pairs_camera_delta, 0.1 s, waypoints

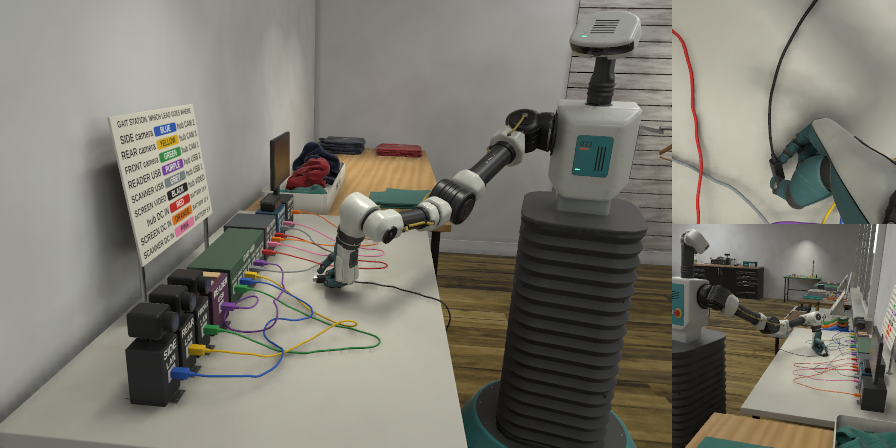R -27 132 1309, -68 35 64, 44 90 -3, 9, tips 15 30 124, 16 64 125, 6 44 64, -10 41 58, -22 41 53. Base. Camera 1325, 2 -96 -28

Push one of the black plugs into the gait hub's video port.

position x=+4 y=-2 z=-14 rotation rx=-0.6 ry=+0.2 rz=-0.1 grip=+2 thumb thumb_x=+0 thumb_y=-1 thumb_z=+0 index index_x=-1 index_y=+1 index_z=-1 middle middle_x=+0 middle_y=-1 middle_z=+5 ring ring_x=+0 ring_y=-1 ring_z=+6 little little_x=+1 little_y=-2 little_z=+5 | base forward=+0 left=-1 turn_left=+0.0
